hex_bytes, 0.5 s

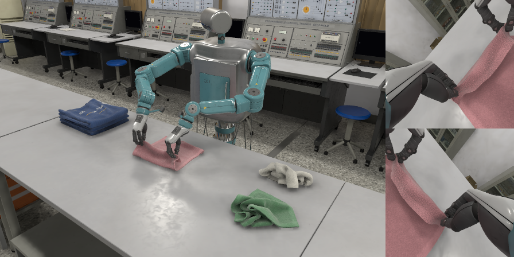R -253 731 1406, 0 100 2, -40 2 -92, 1, tips 17 33 125, 21 49 125, 5 48 123. L -88 731 1289, 2 100 1, 74 -2 68, 0, tips 16 -35 125, 22 -50 126, 8 -50 125. Base. Camera 1598, 0 42 91, 100 0 0

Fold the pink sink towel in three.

8057DF92188A80C801FFF8008008008008008008008008008038259207857F5800FFF800800800800800800800800800800800800
